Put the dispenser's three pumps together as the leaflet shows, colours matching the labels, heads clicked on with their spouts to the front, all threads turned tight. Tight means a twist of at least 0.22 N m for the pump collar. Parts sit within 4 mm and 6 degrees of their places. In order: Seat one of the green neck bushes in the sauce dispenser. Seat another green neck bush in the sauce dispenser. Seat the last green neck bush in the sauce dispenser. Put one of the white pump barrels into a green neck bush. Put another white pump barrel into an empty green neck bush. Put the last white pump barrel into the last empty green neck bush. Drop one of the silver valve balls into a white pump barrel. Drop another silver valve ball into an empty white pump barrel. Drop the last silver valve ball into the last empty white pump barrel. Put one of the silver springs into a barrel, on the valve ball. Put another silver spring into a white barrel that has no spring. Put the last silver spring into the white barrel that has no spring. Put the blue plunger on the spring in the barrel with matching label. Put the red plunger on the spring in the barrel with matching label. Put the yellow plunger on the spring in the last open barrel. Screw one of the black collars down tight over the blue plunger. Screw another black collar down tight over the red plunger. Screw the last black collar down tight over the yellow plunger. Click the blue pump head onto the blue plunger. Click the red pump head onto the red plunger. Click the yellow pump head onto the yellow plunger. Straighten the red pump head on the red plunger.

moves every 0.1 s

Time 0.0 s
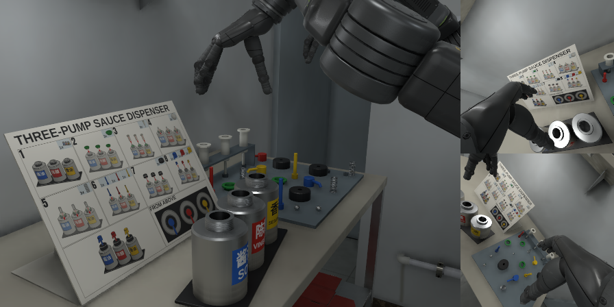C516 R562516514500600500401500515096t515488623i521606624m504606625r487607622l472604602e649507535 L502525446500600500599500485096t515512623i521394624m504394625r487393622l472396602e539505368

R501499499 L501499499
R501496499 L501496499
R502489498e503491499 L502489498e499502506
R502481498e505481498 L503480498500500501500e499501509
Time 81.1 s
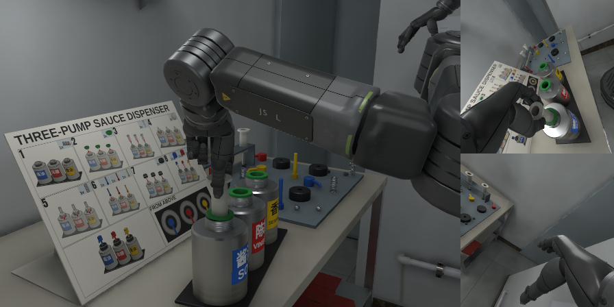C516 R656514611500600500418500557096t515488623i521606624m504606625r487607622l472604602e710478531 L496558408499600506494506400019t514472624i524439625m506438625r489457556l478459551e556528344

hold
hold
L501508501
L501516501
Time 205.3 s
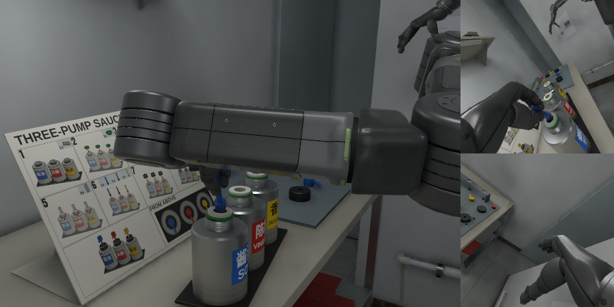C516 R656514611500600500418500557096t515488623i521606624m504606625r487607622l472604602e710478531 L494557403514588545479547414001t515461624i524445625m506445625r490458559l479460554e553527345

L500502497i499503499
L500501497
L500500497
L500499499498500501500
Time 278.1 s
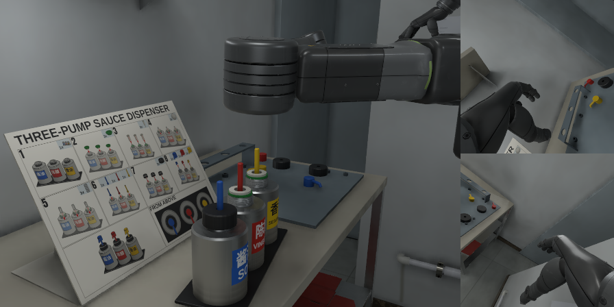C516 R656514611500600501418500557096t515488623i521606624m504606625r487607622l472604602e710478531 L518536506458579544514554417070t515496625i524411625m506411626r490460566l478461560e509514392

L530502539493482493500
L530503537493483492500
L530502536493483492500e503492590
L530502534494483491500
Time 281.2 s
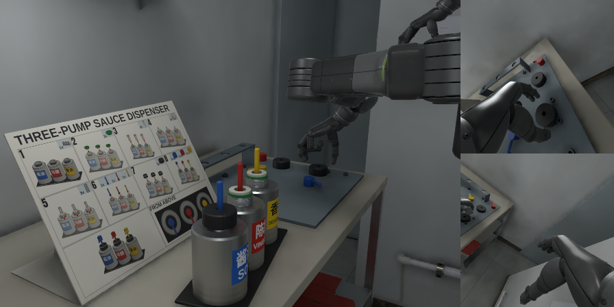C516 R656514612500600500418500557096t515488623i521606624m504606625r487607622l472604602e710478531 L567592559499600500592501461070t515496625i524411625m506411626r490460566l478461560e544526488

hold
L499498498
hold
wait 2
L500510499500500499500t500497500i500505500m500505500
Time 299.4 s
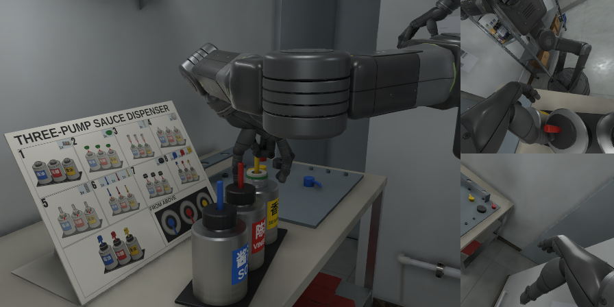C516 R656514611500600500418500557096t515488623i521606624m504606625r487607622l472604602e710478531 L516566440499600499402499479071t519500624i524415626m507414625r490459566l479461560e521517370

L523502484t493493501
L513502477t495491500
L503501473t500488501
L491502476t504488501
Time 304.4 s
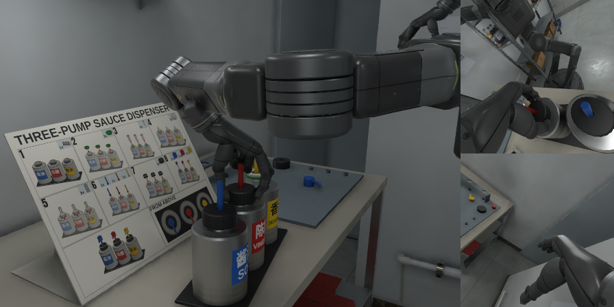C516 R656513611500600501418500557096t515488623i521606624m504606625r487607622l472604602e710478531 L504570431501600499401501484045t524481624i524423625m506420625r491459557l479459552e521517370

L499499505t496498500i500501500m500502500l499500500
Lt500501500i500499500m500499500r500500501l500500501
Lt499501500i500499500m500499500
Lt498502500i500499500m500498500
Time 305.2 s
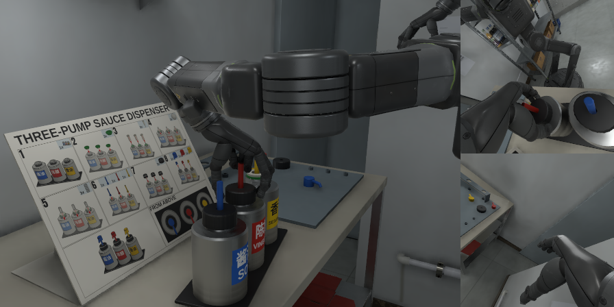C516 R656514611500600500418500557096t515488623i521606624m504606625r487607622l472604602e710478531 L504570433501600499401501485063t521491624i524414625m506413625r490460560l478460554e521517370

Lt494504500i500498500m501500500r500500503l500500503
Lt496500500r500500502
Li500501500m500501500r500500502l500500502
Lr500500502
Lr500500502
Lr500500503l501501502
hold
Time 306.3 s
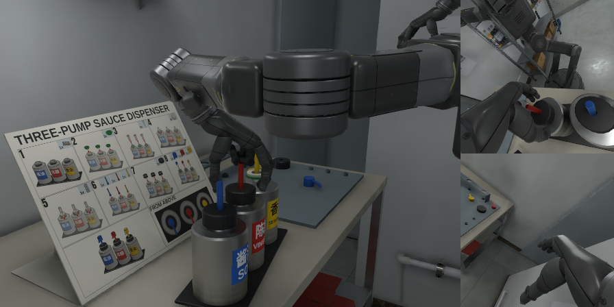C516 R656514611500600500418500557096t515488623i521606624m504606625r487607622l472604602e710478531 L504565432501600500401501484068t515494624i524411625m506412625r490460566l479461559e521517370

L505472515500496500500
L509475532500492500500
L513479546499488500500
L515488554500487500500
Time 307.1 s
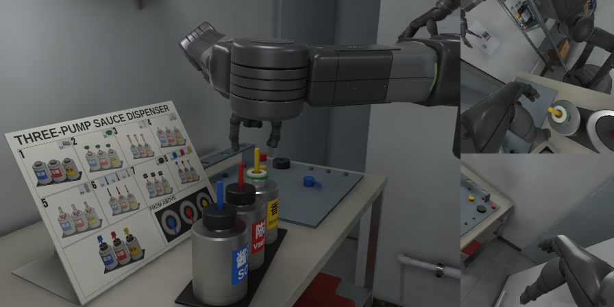C516 R656514611500600500418500557096t515488623i521606624m504606625r487607622l472604602e710478531 L513557467501600498411500455069t515495624i524411625m506411625r490460566l479461559e511514388

L518517566501483501500
L518518566501483500500
L518518566501483500500e489499546
L518517566501483501500e493499547
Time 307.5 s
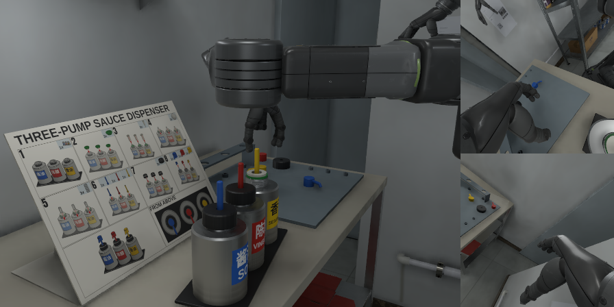C516 R656514612500600500418500557096t515488623i521606624m504606625r487607622l472604602e710478531 L520564494501600498423500436069t515495624i524411625m506411625r490460566l479461559e506514406

L517516566501483501500e495497551
L518517565501483501500
L517517565501483501500
L518517566501483501500
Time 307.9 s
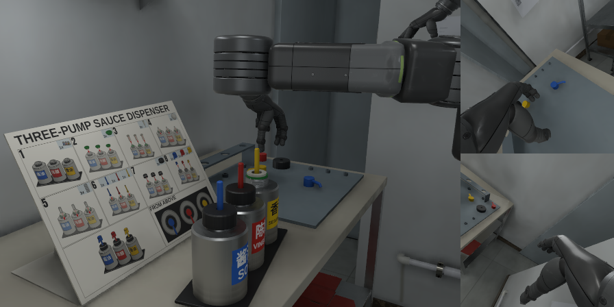C516 R656514612500600500418500557096t515488623i521606624m504606625r487607622l472604602e710479531 L527571521501600498441500420069t515495624i524411625m506411625r490460566l479461559e505514428

L517517566501483501500
L517517565501483501500
L516517565501483501500
L517518565501483501500e528503560
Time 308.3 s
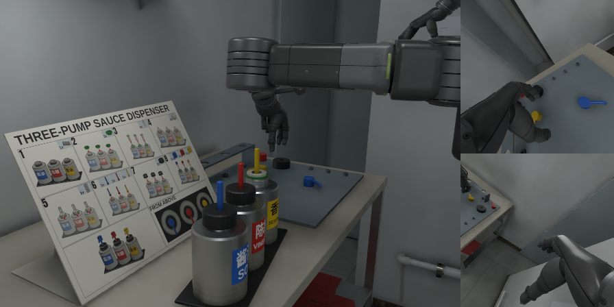C516 R656514612500600500418500557096t515488623i521606624m504606625r487607622l472604602e710479531 L534578548502600499461499408069t515495624i524411625m506411625r490460566l479461559e511516452

L517518564501483502500e535503562
L515520560501484502500e539508557
L512524551501486501500e539515548
L507524532501491501500
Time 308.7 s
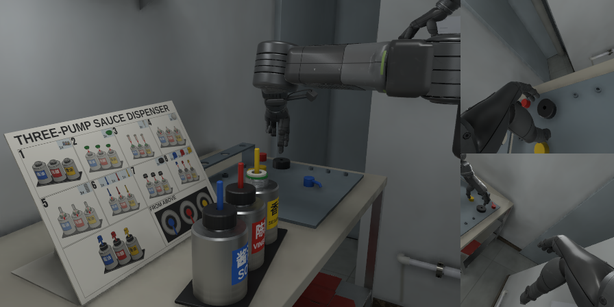C516 R656514612500600500418500557096t515488623i521606624m504606625r487607622l472604602e710478531 L541586572502600499482499402069t515495624i524411625m506411625r490460566l479461559e526519474

L502520516
L499513504501498501500
L498505500501499501500
hold
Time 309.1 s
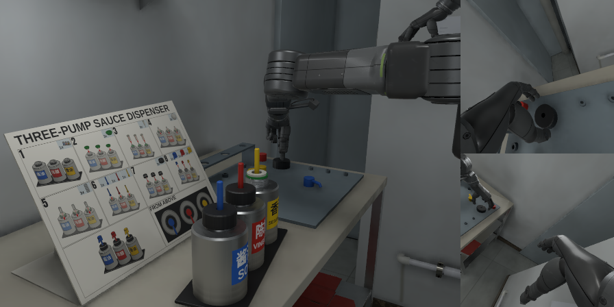C516 R656514612500600500418500557096t515488623i521606624m504606625r487607622l472604602e710478531 L542592577501600499486500401069t515495624i524411625m506411625r490460566l479461559e530522478

hold
hold
L500499498
L500499498
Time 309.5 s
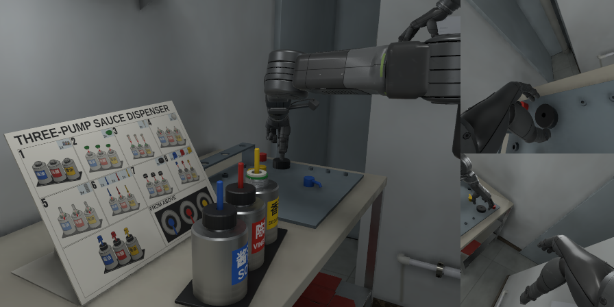C516 R656514612500600500418500557096t515488623i521606624m504606625r487607622l472604602e710478531 L542592577500600500486500401069t515495624i524411625m506411625r490460566l479461559e530522478

L499504497t500495500i500505500m500505500
L499514496
L499519495t500495500i500505500m500505500
L500516497t500496500i500505500m500505500
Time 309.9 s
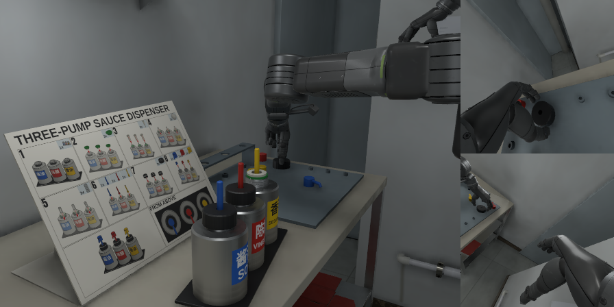C516 R656514612500600500418500557096t515488623i521606624m504606625r487607622l472604602e710478531 L541597576500600500486500401060t515491624i524415625m506415625r490460566l479461559e531525478

L500509499t500496500i500505500m500505500
Lt500496500i500505500m500505500
Lt500496500i500505500m500505500
Lt500501500i500505500m500502500
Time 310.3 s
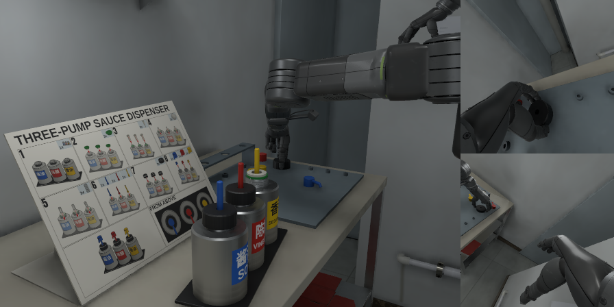C516 R656514612500600500418500557096t515488623i521606624m504606625r487607622l472604602e710478531 L541600576500600500486500401052t515488625i524421625m506421625r490460566l479461559e531527478

Lt500498500i500501500
Lt500490499i500503500m500503499r500500498l500500499
Lt501482498i499505499m500507498r500500497l500500497
Lt501481497i499507499m500508498
Li499510499m500510498r500500497
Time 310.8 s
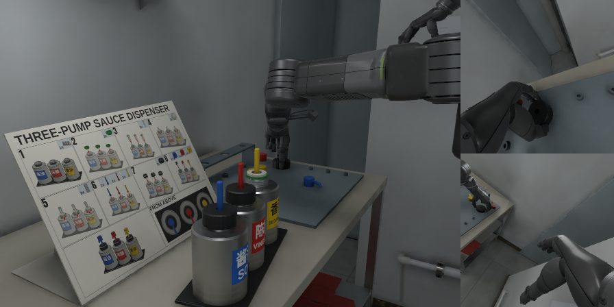C516 R656514612500600500418500557096t515488623i521606624m504606625r487607622l472604602e710478531 L541600576500600500486500401049t515486624i524422625m506421625r490460564l479460557e531527478

Lr500500497l501499498
Ll501499498
Lt501482497r500500497l501499498
Ll500500498
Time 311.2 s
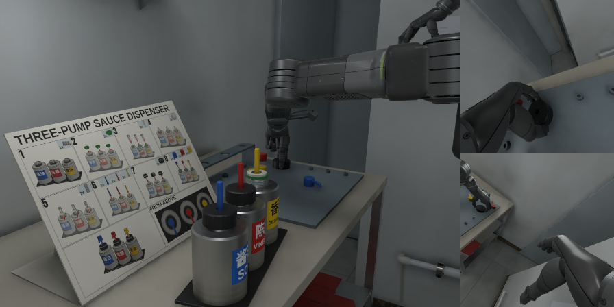C516 R656514612500600500418500557096t515488623i521606624m504606625r487607622l472604602e710478531 L541600576500600500486500401049t515486624i524422626m506422625r491460561l479460555e531527478

L500499497r500500497l500500498
hold
L500498497r499499498l500500498
hold
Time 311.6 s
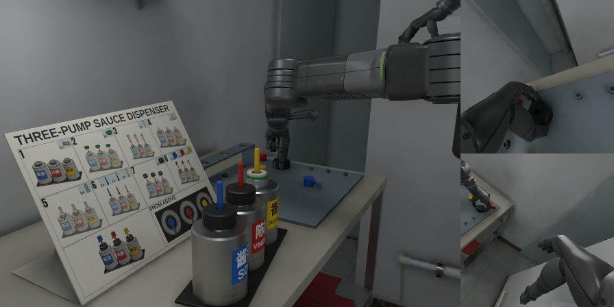C516 R656514612500600500418500557096t515488623i521606624m504606625r487607622l472604602e710478531 L541600576500600500486500401049t515486624i524422626m506422625r490460558l479460553e531527478

hold
Lr500499499l500499499
L500498499
L500489498
L499479494500499500500r500499499
L496471482500497500500e482474485
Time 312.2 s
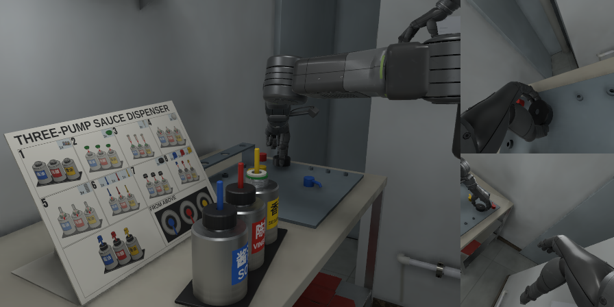C516 R656514612500600500418500557096t515488623i521606624m504606625r487607622l472604602e710478531 L541596575500600500486500401049t516486624i524422626m506422625r490458556l478459551e529524477

L492469468500495500500
L488470454500492500500
L486472444500490499500
L486474439500490499500
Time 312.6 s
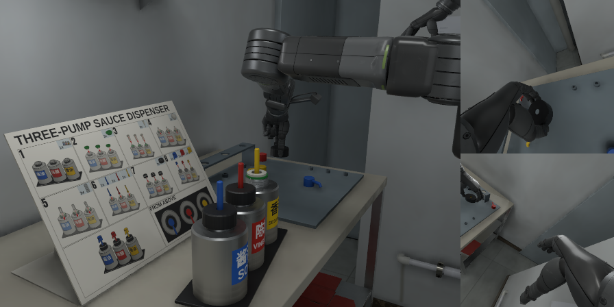C516 R656514612500600500418500557096t515488623i521606624m504606625r487607622l472604602e710478531 L537584559500600500496500400049t516486624i524422626m506422625r490458556l478459551e517511462

L486474437499490499500
L486475437499490500500e479486442
L485475438499490500500e483490439
L485475438499489500500e487495437
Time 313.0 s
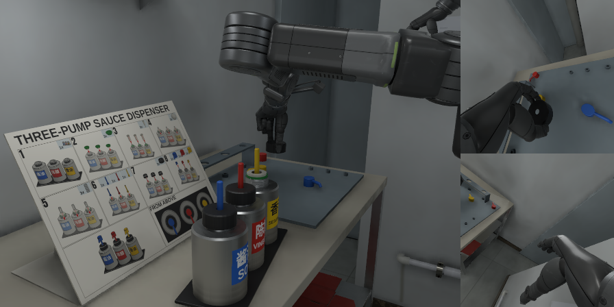C516 R656514612500600500418500557096t515488623i521606624m504606625r487607622l472604602e710478531 L531574534500600501510501401049t516486624i524422626m506422625r490458556l478459551e507505437

L485476438499489499500e492501436
L485474438499490499500
L486475438499490500500
L486475438499490500500
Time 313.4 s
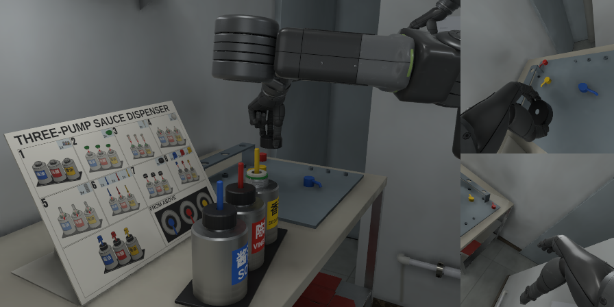C516 R656514612500600500418500557096t515488623i521606624m504606625r487607622l472604602e710478531 L525564509501600501525501403049t515486624i524422626m506422625r490458556l478459551e505508410

L485475438499489500500
L485474438499489500500
L485474438499490500500
L485475437499490500500
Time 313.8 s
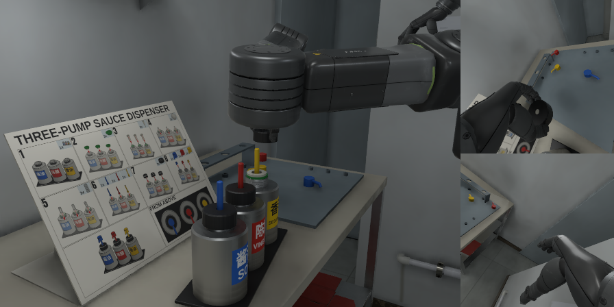C516 R656514612500600500418500557096t515488623i521606624m504606625r487607622l472604602e710478531 L519554484501600501539501408049t515486624i524422626m506422625r490458556l478459551e512519385

L485477438498490499500e529534456
L487482444498491499500e528532465
L489490453499492500500e527527472
L492501468499495500500e522518478
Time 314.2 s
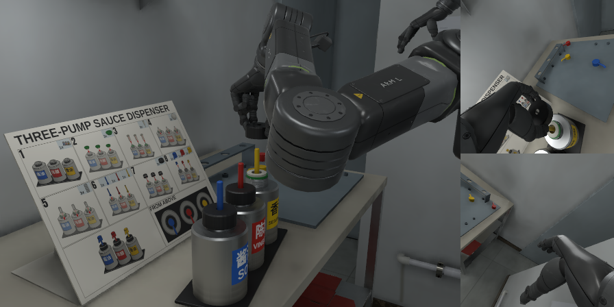C516 R656514611500600500418500557096t515488623i521606624m504606625r487607622l472604602e710478531 L514548462501600501551500414049t516486624i524422626m506422625r490458556l478459551e524531369

L495511482499497500500e516511486
L498518493e511507491
L500521498
L500514500
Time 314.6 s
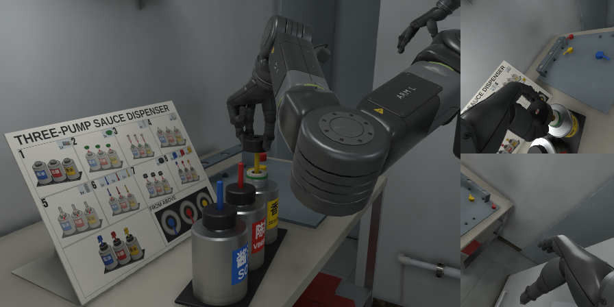C516 R656514611500600500418500557096t515488623i521606624m504606625r487607622l472604602e710478531 L513554457502600501553500415049t516486624i524422626m506422625r490458556l478459551e530535364

hold
L500500500
hold
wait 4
L501499502
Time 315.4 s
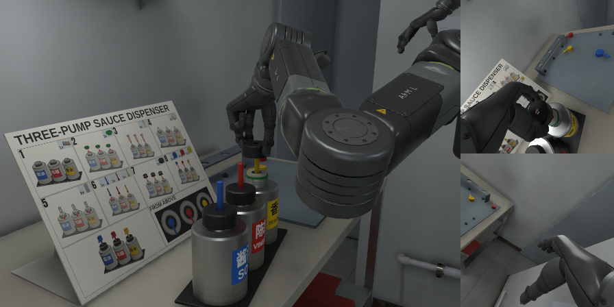C516 R656514611500600500418500557096t515488623i521606624m504606625r487607622l472604602e710478531 L513556457501600500553500415049t516486624i524422626m506422625r490458556l478459551e530535363

hold
hold
hold
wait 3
L502502500
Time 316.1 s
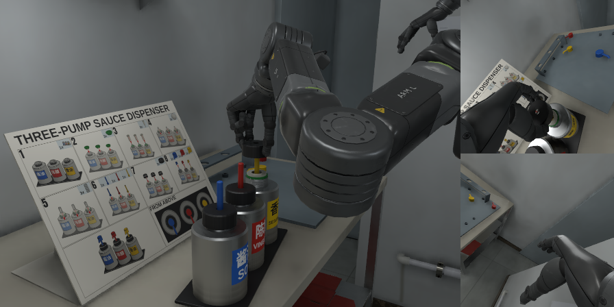C516 R656514611500600500418500557096t515488623i521606624m504606625r487607622l472604602e710478531 L513556458501600501553500415049t516486624i524422626m506422625r490458556l478459551e530535364

L503505499
L503507499
L501506499
L501503500
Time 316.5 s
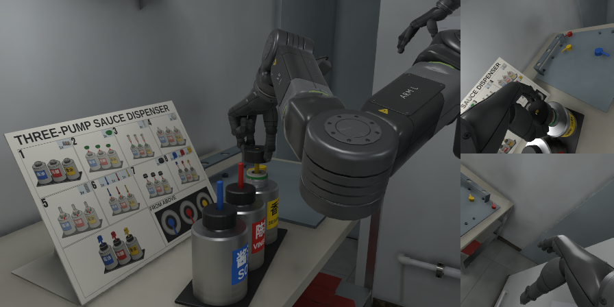C516 R656514611500600500418500557096t515488623i521606624m504606625r487607622l472604602e710478531 L513558457501600500553500415049t516486624i524422626m506422625r490458556l478459551e531535362

hold
hold
hold
L500506500
L501512501
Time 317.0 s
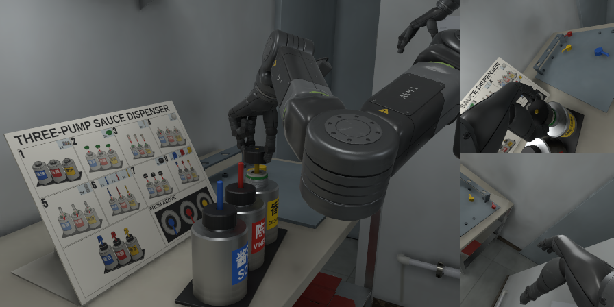C516 R656514611500600500418500557096t515488623i521606624m504606625r487607622l472604602e710478531 L513559457501600501553500415049t516486624i524422626m506422625r490458556l478459551e532535362

L501516500499500500500e504504498
L501515500
L500512500
L500508500
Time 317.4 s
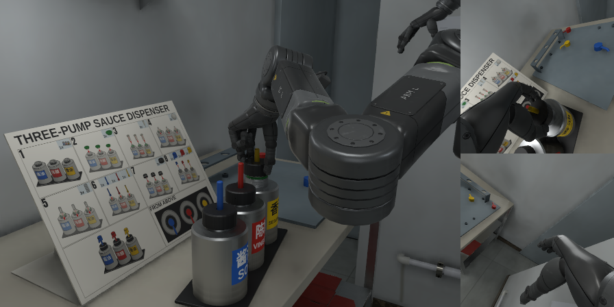C516 R656514611500600500418500557096t515488623i521606624m504606625r487607622l472604602e710478531 L513566457502600500553499415049t516486624i524422626m506422625r490458556l478459551e533536361

L501504500500503500500
L500502500500507500500
L500502501501512500500
L500502501501516500500e503502498
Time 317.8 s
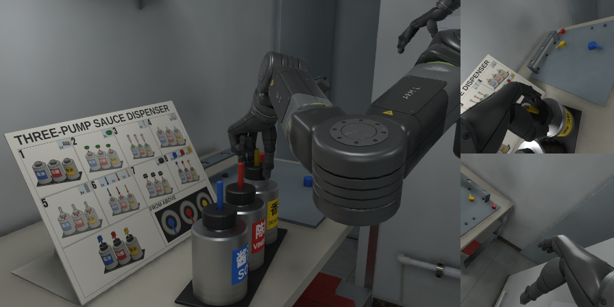C516 R656514611500600500418500557096t515488623i521606624m504606625r487607622l472604602e710478531 L513567457502600500545499411049t516486624i524422626m506422625r490458556l478459551e534536360

L501501500500519500500
L501500500500520500500
L501500501500520500500
L501500501500519500500e496501504
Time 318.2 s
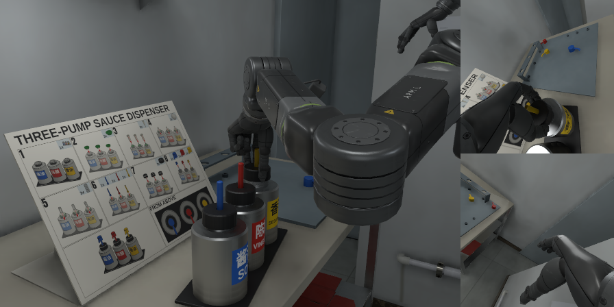C516 R656514611500600500418500557096t515488623i521606624m504606625r487607622l472604602e710478531 L513568457501600500520500402049t516486624i524422626m506422625r490458556l478459551e534536360

L501500500500513500500
hold
hold
hold
hold
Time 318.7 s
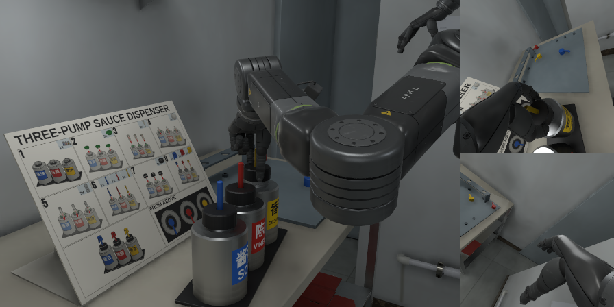C516 R656514611500600500418500557096t515488623i521606624m504606625r487607622l472604602e710478531 L513568457501600500509500400049t516486624i524423626m506422625r490458556l478459551e533536361

L501500500500506500500
L501499500500514500500
L500499500500523500500
L501499500500529500500e487496512
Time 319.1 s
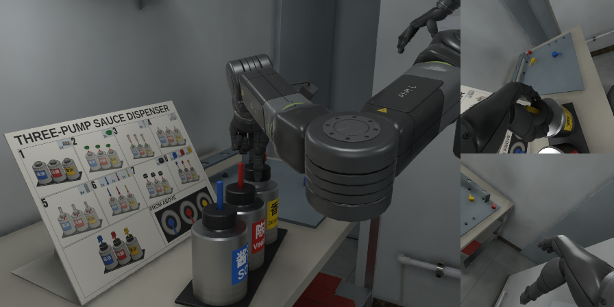C516 R656514611500600500418500557096t515488623i521606624m504606625r487607622l472604602e710478531 L513568457501600500491500400049t516486624i524423626m506422625r490458556l478459551e531535362

L501499500500531500500
L501498500500530500500
L501498500500520500500
hold
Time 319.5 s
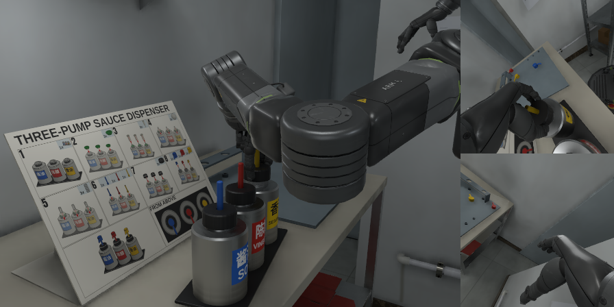C516 R656514611500600500418500557096t515488623i521606624m504606625r487607622l472604602e710478531 L514568457502600499456500410049t516486624i524422626m506422625r490458556l478459551e526533367

L501498500500502500500
hold
hold
L501499499t500491499i499505499m500504499
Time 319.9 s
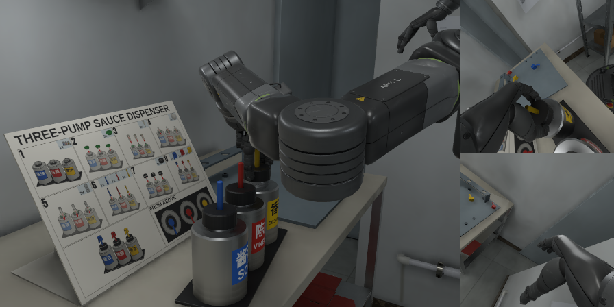C516 R656514611500600500418500557096t515488623i521606624m504606625r487607622l472604602e710478531 L514568457502600499453500412049t516486624i524422626m506422625r490458556l478459551e526532367

L500498498501500501500t499500500i500501500m500501500
L500495498t500501500i500499500m500499500
L502491499500500501500t500502500i500499500m500499500e501503499
L509486499t500502500i500499500m500499500e501503499
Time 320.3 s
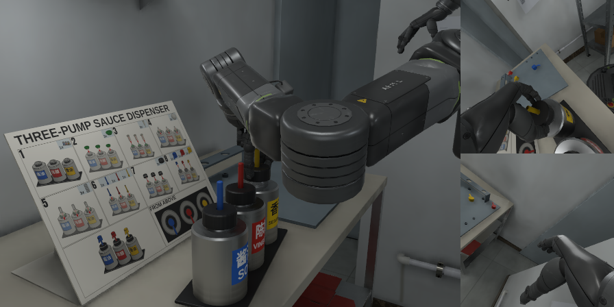C516 R656514611500600500418500557096t515488623i521606624m504606625r487607622l472604602e710478531 L514566457501600500453500412053t516488624i524420626m506419626r490458556l478459551e526533367

L515484500t500503500i500498500m500498500e501502499
L513490506t500505500i500494500m500495500r500500503l500500502e497499503
L506497511t500503500r500501504l500501503
L500502510r500502508l501502506
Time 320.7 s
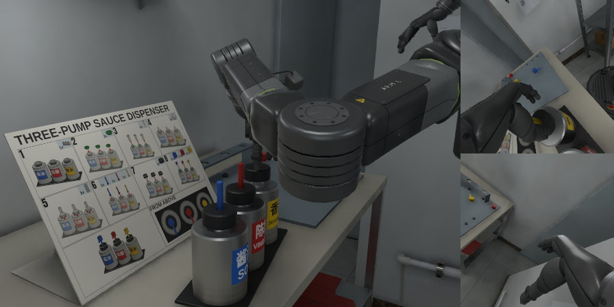C516 R656514611500600500418500557096t515488623i521606624m504606625r487607622l472604602e710478531 L518563459501600500453500412062t516492624i524415626m506415626r490459559l478459553e525533368

L496504506
L488504505l500500503
L482504509t498499500r500500502l500500502
L485504517r500500502l500500502
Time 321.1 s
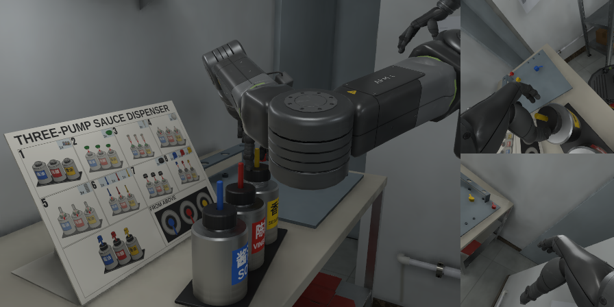C516 R656514611500600500418500557096t515488623i521606624m504606625r487607622l472604602e710478531 L513564463501600499453500412064t517493624i524414626m506415626r490460565l478460558e522530371

L494502525t497499501
L507502526t496496501
L518501522t497492501
L527501511t501489501
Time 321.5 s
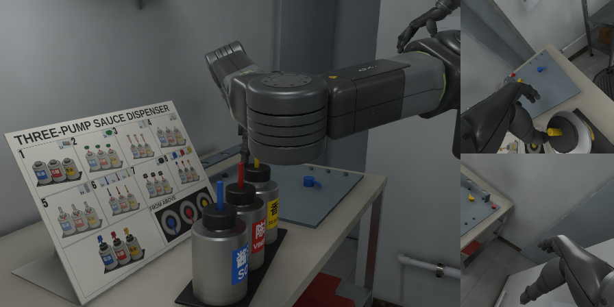C516 R655514611500600500418500557096t515488623i521606624m504606625r487607622l472604602e710478531 L515564472500600499453499412067t506496624i524414626m506415626r490460566l479460559e517525377

L530501498t507489501e506508493
L527501484t512492501
L519501474t513499501
L505501470t510504500
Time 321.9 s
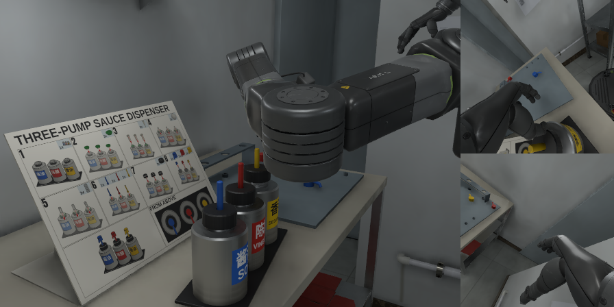C516 R656514612500600500418500557096t515488623i521606624m504606625r487607622l472604602e710478531 L525564466500600500452500412051t516481624i524414626m506415626r490460566l479460559e521529373

L492501472t506508500
L480501480t502511500
L473501490t498510500e502505499
L472501504t495509500
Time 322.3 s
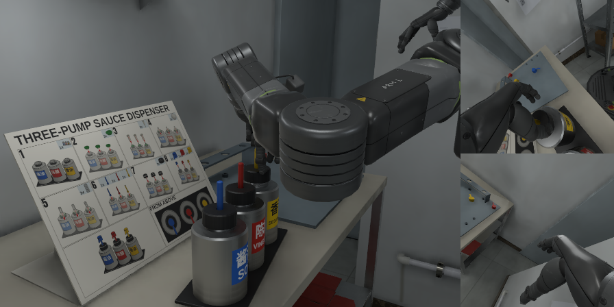C516 R656514611500600500418500557096t515488623i521606624m504606625r487607622l472604602e710478531 L518564459501600500453500412060t523489624i524414626m506415626r490460566l479460559e525532368

L476501515t493507500
L486501524t492503500
L497501528t492499500
L510501525t494496500
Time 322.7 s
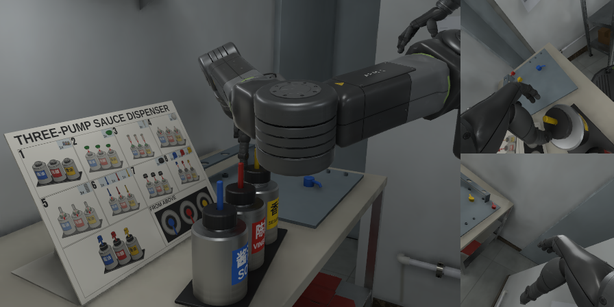C516 R656514611500600500418500557096t515488623i521606624m504606625r487607622l472604602e710478531 L512565468501600499453500412070t514500624i524414626m506415626r490460566l479460559e519528375

L520501519t496494500
L527500508t501491501
L530500497t507491501e506508493
L526500484t513493502
